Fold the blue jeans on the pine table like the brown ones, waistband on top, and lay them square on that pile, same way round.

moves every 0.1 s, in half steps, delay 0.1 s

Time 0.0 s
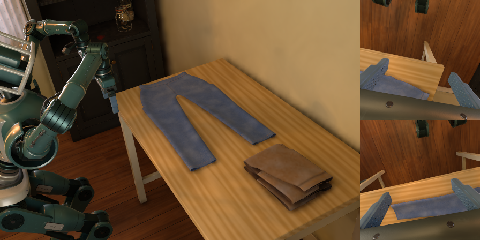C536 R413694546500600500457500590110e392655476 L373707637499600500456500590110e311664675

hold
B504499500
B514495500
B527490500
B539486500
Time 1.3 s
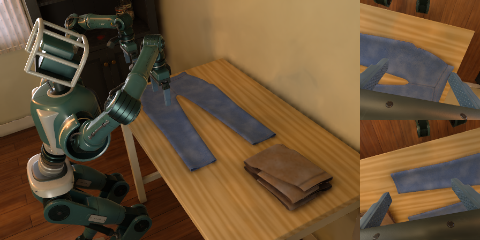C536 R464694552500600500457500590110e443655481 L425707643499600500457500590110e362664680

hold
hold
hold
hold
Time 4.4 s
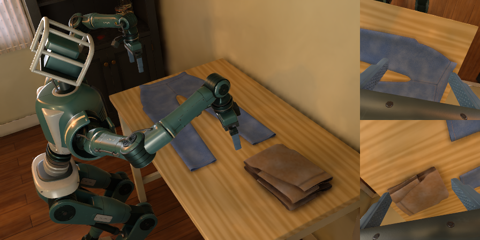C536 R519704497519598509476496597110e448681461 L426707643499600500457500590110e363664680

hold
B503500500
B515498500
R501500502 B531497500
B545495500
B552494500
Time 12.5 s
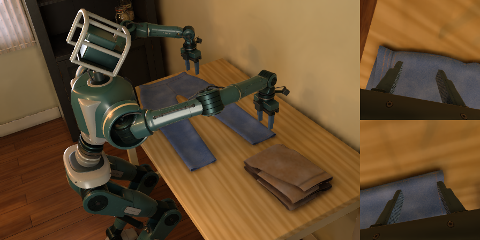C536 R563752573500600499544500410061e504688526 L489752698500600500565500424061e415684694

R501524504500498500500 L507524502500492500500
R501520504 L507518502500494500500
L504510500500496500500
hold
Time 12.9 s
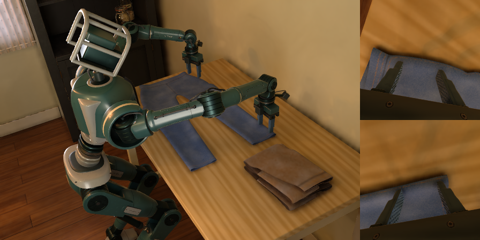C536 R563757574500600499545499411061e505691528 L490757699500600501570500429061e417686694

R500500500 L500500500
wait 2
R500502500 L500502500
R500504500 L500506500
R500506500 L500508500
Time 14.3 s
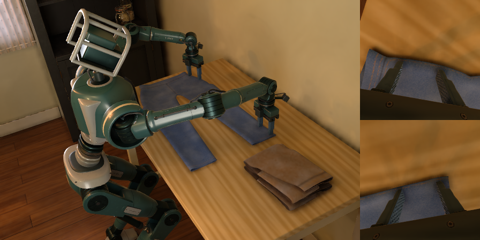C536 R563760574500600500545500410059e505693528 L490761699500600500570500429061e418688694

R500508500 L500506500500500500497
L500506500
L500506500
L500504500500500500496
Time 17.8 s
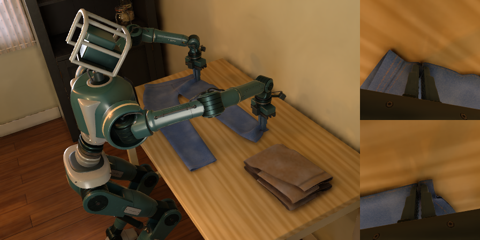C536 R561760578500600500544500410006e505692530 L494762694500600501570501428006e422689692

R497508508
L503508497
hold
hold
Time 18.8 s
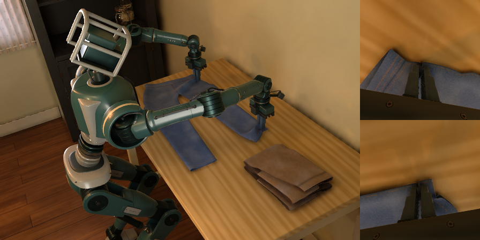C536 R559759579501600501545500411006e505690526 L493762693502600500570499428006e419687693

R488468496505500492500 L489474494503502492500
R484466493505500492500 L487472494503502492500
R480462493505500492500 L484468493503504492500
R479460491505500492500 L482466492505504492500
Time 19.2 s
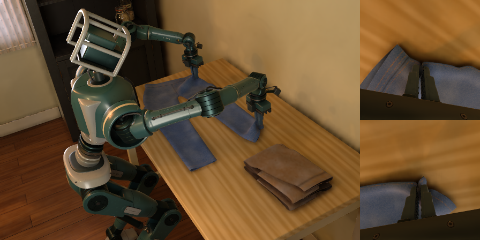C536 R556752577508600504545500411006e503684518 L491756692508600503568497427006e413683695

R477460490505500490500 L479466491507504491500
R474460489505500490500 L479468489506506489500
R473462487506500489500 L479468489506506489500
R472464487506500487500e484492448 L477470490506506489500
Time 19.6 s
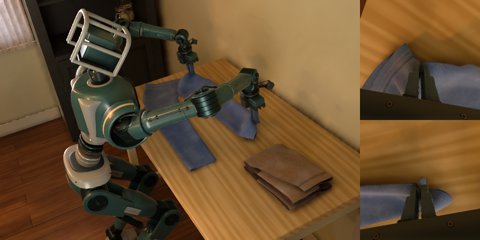C536 R551743575516598508545500411006e499678508 L487748690516598507565495424006e404680698

R471466486506500487500 L474470489506506489500
R468466484506500489500 L474472489506506489500
R466468485506500489500 L474472489508506488500
R466470483506500487500 L473474487508506488500
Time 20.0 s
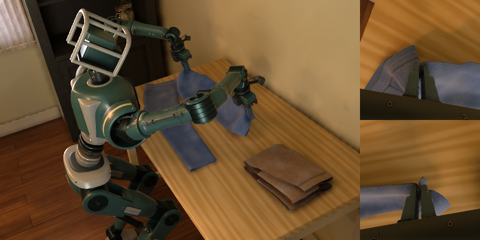C536 R544736572525596513545500411006e495676498 L481742687526596511561493421006e394678700

R465472481506500487500 L471476486508506488500e455512511
R463474482506500489500 L469478486508506488500e455516511
R463478482506500489500 L469480486508506488500e456512508
R463478482506500487500 L468480484509506490500
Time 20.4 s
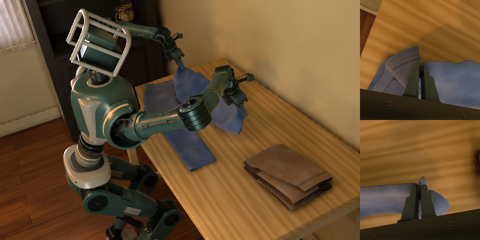C536 R536730568535592517545500411006e489675488 L475736684536592516556493418006e384681702

R460480481506500487500 L468482484509506490500
R460480481506500489500 L468484484508506488500
R463482482505500490500 L469484486507506491500
R468484484505500490500 L472486487507506491500
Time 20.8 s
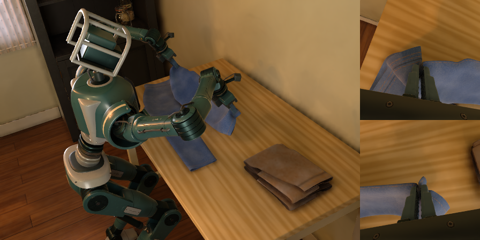C536 R528725564543587522545500411006e484678479 L468733681544587520552493415006e376684703

R471488486505500492500 L476490488508504493500
R473490487503500492500 L479492489506502493500
R479490489502500493500 L481492490504502494500
R482492492502500495500e486500486 L484494493505504496500
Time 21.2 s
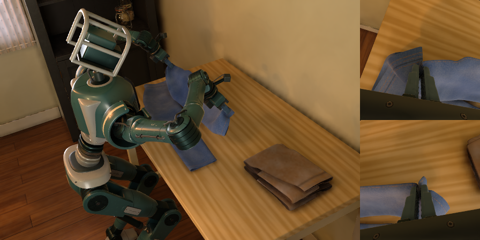C536 R521723561549584524545499411006e481680474 L463730678550583523549495413006e370687703

R490496495e491498493 L490496497
hold
R500500500500500500500 L500500500
R500500500
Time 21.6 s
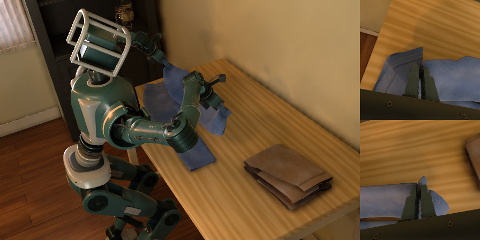C536 R520722561551582525545499411006e479680473 L461729678551582524548496412006e369687703

hold
hold
hold
L498500501
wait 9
B499500500
R503500501 L503500501
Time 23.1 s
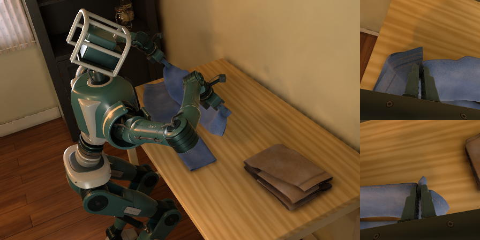C536 R519722561551582525545499411006e479680473 L461730678551583524548495412006e369687703

R505498502 B498500500
R508500503 L505500502 B496500500
R508500503 L508498503 B495500500
R508498503 L510498505 B495500500
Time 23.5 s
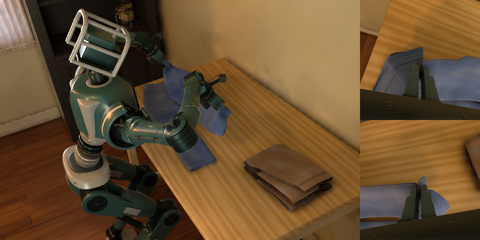C536 R520722561551582525545499411006e479680473 L461729678551582524548495412006e368687702

R510500505 L513500506 B494500500
R513500506 L514500508 B493500500
R516498507 L514498508 B491500500
R518500508 L516500509 B490500500
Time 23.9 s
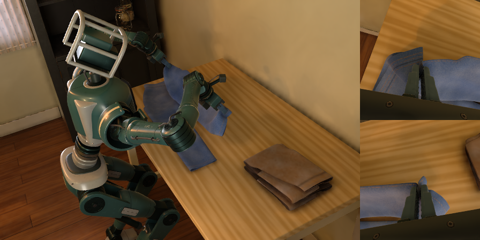C536 R520722561551582525545499411006e477679473 L461729678551583524548496412006e368686702

R518500508 L518500508 B490500500
R519500510 L521498509e513490499 B489500500
R521500511 L521498511e512486498 B488500500
R523500510 L521498511 B488500500
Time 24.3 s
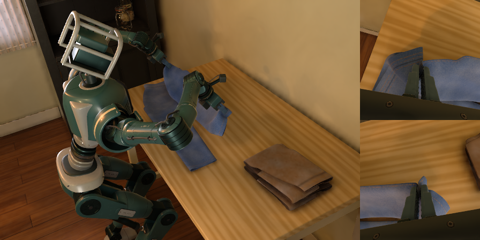C536 R520722561551582525545499411006e474678474 L461729678551583524548495412006e366684699

R523498510 L524500512 B487500500
R527500513 L526500511 B486500500
R527500513 L524498512 B485500500
R527498513 L527498513 B485500500
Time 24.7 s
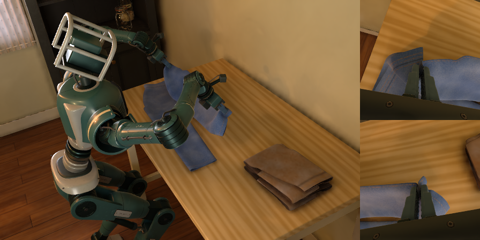C536 R520722561551582525545499411006e471677475 L461729678551583524548496412006e365682696

R528500513e507488519 L529500514 B485500500
R528500513 L529500514 B484500500
R528498513 L529500514 B484500500
R529498514 L529498514501500497500 B483500500
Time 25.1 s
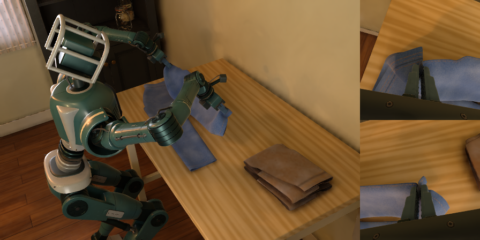C536 R520722561551582525545499411006e467675476 L461730678551583524548496412006e364681692

R532500516 L531498514 B483500500
R531500514 L529498514e521490494 B483500500
R531500514 L530498516500500500500 B483500500
R532500516 L532498516 B483500500
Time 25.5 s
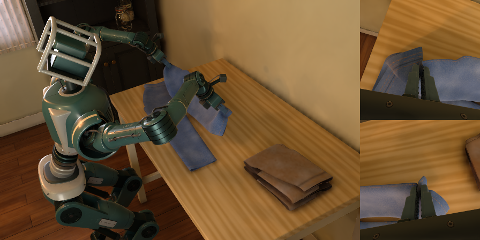C536 R520722561551583525545499411006e463675478 L461729678552582524548495412006e362679688

R530498516 L531500514 B483500500
R529500514 L529500514 B483500500
R531500514 L530500516 B483500499
R529498514 L529498514 B484500499
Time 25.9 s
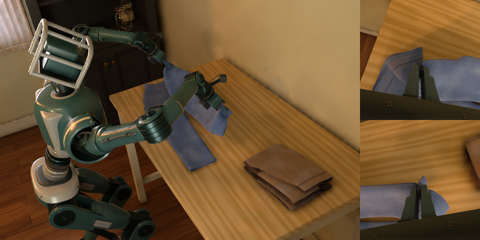C536 R520722561551582525545499411006e459675480 L461730678551582524548495412006e361679684

R529498514 L529498514 B484500500
R528500513e508494525 L528498513 B484500501
R528500513 L527500513 B485500500
R527498513499500498500 L527498513 B485500500
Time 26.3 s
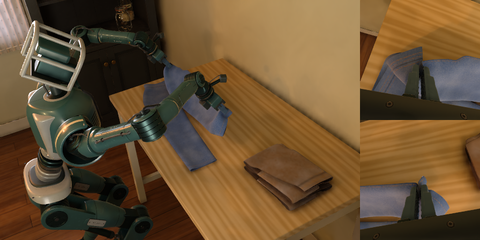C536 R520722561551582525545499411006e455674482 L461729678551582524548495412006e360679679

R526500511 L527500513 B486500500
R523500510 L524500512 B486500500
R523500510 L524498512 B487500500
R523500510 L521498509e521496492 B488500500
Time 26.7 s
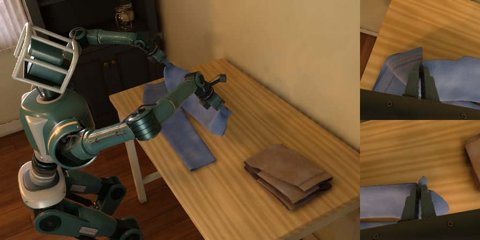C536 R520722561551582525545499411006e451675484 L462730678551583524548495412006e360680675

R521500509 L519498510e516494492 B489500500
R519500510 L519498510 B490500500
R518500508 L516500509 B490500500
R516498507 L516500507 B491500500
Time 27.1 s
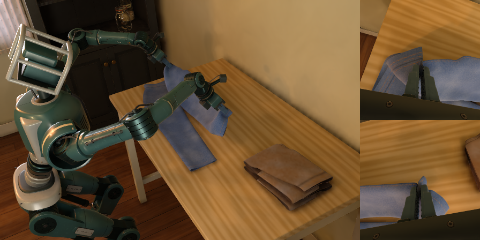C536 R520722561551582525545499411006e449676486 L462730678551583524548495412006e359679672

R514498508 L515498505 B492500500
R513500506 L513500506 B493500500
R510502505 L511500506 B494500500
R508498503 L508498503 B495500500
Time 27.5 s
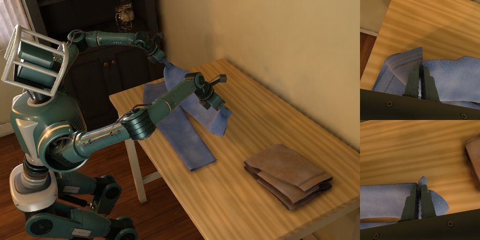C536 R520722561551582525545499411006e447677487 L462730678551583524548495412006e359680670

R508498503 L506498504 B497500500
L503500503 B498500500
R503500501 L503500501 B498500500
hold
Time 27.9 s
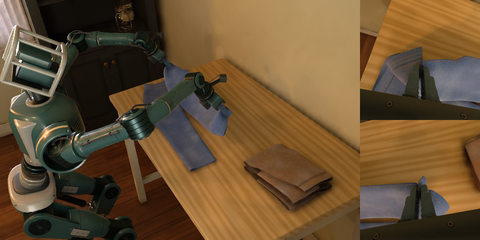C536 R520722561551582525545499411006e446677488 L462730678551583524548495412006e359680669

hold
hold
L500500500
hold
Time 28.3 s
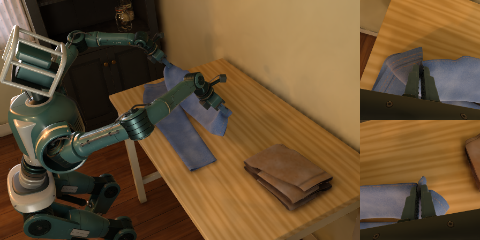C536 R520722561551582525545499411006e446677488 L461730678551583524548495412006e359680669

hold
R500500500
hold
hold
hold
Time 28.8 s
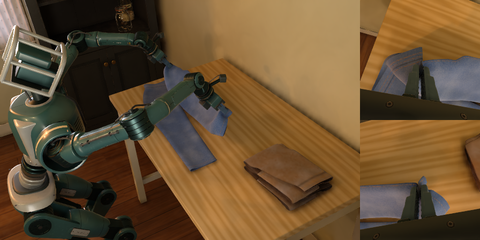C536 R520722561551582525545499411006e446677488 L461729678551582524548495412006e359680669

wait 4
R493500494503502492500 L493500498504500494500
R483502489507502484500 L485498495508500488500
R475502484510502481500 L477496492512502482500
R470506484511500479500 L475498490514502480500
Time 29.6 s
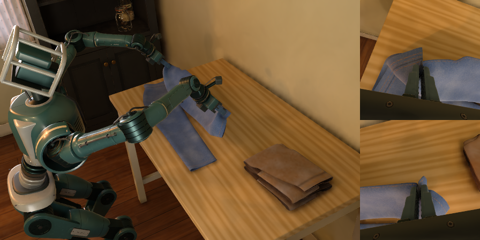C536 R517723559559576528544499410006e444676481 L459729677558577528547496412006e353680671

R467510481512500476500e485512439 L472504489513502478500
R464512480513500473500e488528436 L470504488514504475500
R465516481512500476500 L467504487515504477500
R466520483510500481500 L469506486512502482500
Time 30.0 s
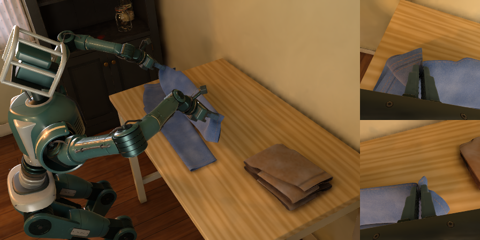C536 R509725555572561534544498410006e441681468 L452730674571562534545498411006e342682675

R469524482509500484500 L472512487511502485500
R469526482507500484500 L470514490509502486500
R470528484508500486500 L470516488510502487500
R471528486506500489500 L472516487508502488500
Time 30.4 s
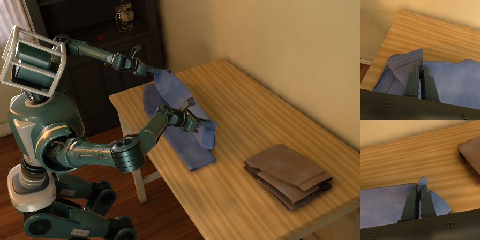C536 R502731551578550537543499410006e439688460 L446732671578551537543500410006e335688678

R470528484 L473518487506502493500e478532509
R470524484501500497500e492532475 L475518490
R473524485 L477518492
R475522486 L479516491
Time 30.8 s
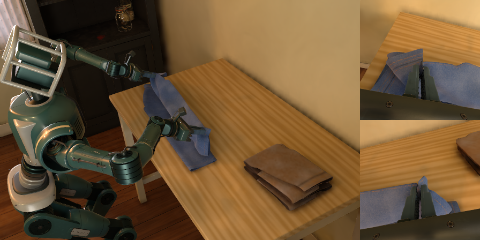C536 R496737548580547538543499410006e437694455 L440736669580547538543501409006e331693680

R479516489 L482514492
R484512491 L487510494503500501500
R492508495 L492506497
hold
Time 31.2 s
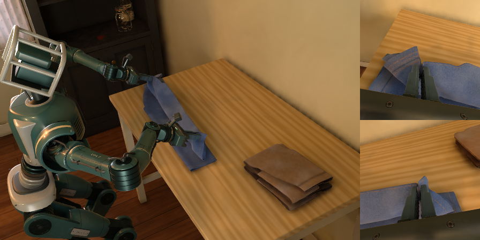C536 R492740546580547538543499410006e436696453 L437738668580547538543502410006e329695680

hold
hold
hold
hold
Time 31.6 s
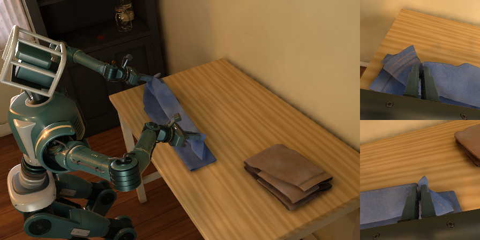C536 R492740546580547538543499410006e436696453 L437738668579547538543502410006e329695680

L501500502
hold
hold
hold
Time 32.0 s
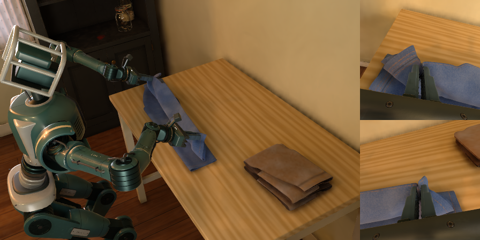C536 R492740546580547538543499410006e436696453 L437738668579547538543502410006e329695680

hold
hold
hold
hold
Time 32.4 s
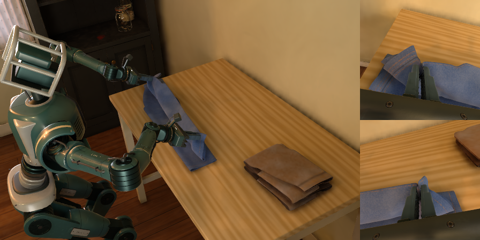C536 R492740546580547538543499410006e436696453 L437738668579547538543502410006e329695680

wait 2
R504492500 L505492502
R508484503497500499500 L513484506499500498500
R513476506 L519478510
R516472507 L521476511497500499500
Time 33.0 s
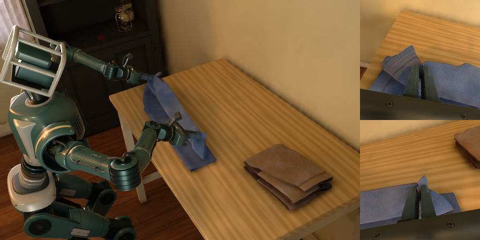C536 R494737547580547537544498410006e437695454 L439736669580547538543501410006e330694680

R519468505 L526472511
R520470507 L528472513
R523472510e503478514 L529476514
R524472512 L530480516499500498500e519484495
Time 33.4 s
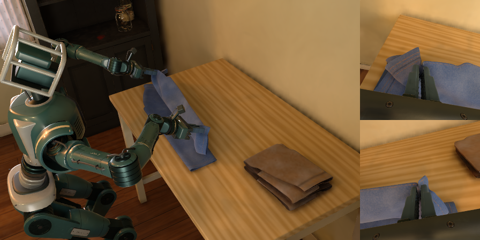C536 R498731548580547537544498410006e437691456 L445731671580547538543500410006e334691679

R526474511 L530482516497498499500
R528476511 L532484516
R528480511 L533488517
R527482513 L531490518499500498500
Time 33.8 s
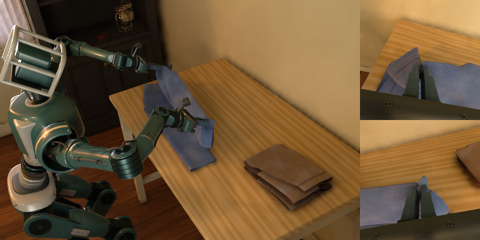C536 R503726551580547537543498410006e438689459 L451728674580547538543499410006e338689678

R523486510 L525490514499500498500
R518492508 L519494510
R510500503 L510500503
R502512499 L500510500
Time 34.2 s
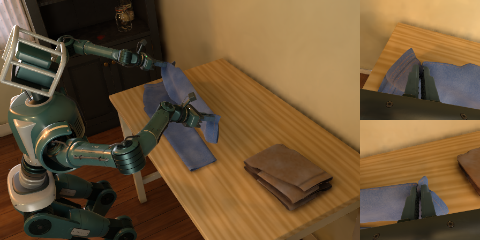C536 R508723553580547538544498410006e440687462 L457726678580547537543498410006e343688677

R499520498 L496516500
R497526499 L496520500
R497528499 L495522498e498504501
R497528497 L492522497
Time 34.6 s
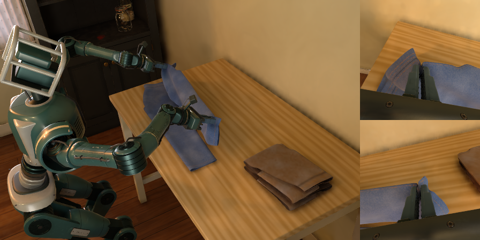C536 R508728553580547538544498410006e441690462 L457730677580547537543498410006e342690677

R494528496 L490520495
R492526495e500508494 L487520494
R487526494e499504496 L486518492
R484524493 L484516493
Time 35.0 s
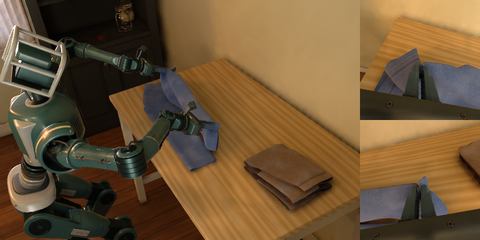C536 R507733552580547538544498410006e441692461 L455734676580547537543498410006e341691678

R482522492 L482516492501500502500
R481518490 L479512491
R481516490 L481512490
R481514490 L482510492
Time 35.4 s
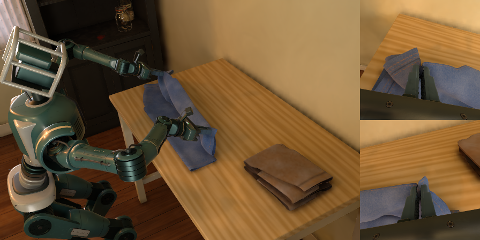C536 R503738550580547538544498410006e440695459 L450737674580547538543499410006e338694679

R482512492 L484508493502502499500
R486508492 L488504496
R492506497 L493504498
hold
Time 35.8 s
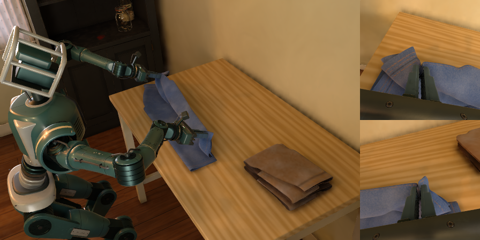C536 R499740549580547538544498410006e439696457 L447739673580546537542499409006e336695679

hold
hold
hold
hold
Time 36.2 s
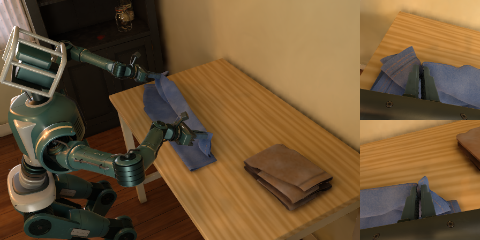C536 R499741549580547537544498410006e439696457 L447739673580547537542499409006e336695679

R494500496501500502500 L495500498501498502500
R486502491 L487504494501498504500e496490500
R480506486 L479506491
R475508486 L474508489501500502500
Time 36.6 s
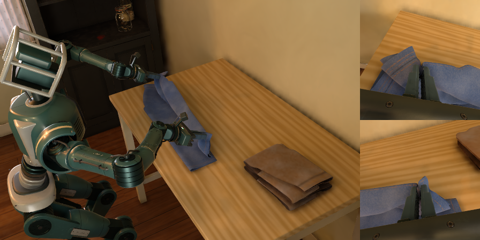C536 R497741548580547538544498410006e438697455 L445739672579547538543501410006e335694679

R473510485501500502500 L470512490
R473510485 L472512489501502502500
R473510485499500503500 L472514489
R475512484e489500483 L472516489501500502500
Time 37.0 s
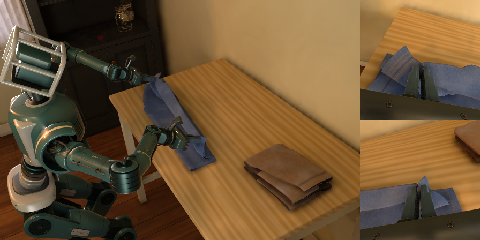C536 R492743545579548538544499410006e436698452 L440741670579548538542501409006e331696680

R475514484 L473518491501500504500
R475516484498500501500 L475518490
R475518486 L476522492499500503500
R478516487e489520483 L478520493
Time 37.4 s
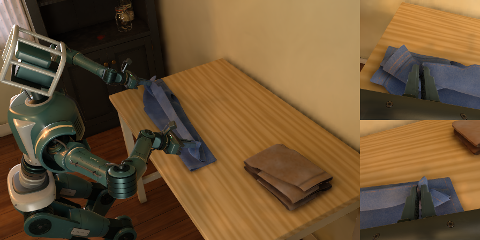C536 R485747542578549538544499410006e433700448 L434746667579549537542503409006e327698681

R482514488499502503500e489520487 L483516494501500502500e488518502
R487512490e492510490 L485512495e490518502
R493506494 L491506499e494508500
R499502496 Le498502501
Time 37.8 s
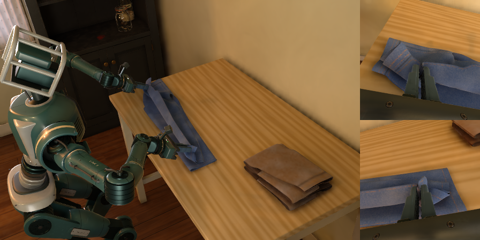C536 R482749540578550538544499410006e431703446 L430749665578550537541503409006e325701681

hold
hold
hold
hold
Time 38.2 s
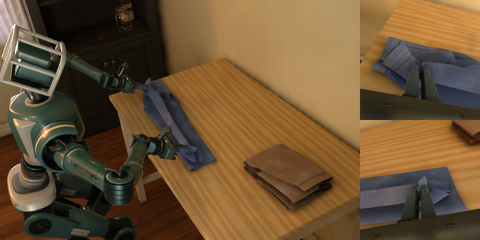C536 R482750539578550538544499410006e431703446 L430749665578550537541503409006e325701681

hold
R502500495500500500506 L498500505501498502506
R502500493497500499516 L497502508501498502516
R503502490 L493502509
R503502490498500501515 L492502507500500500515
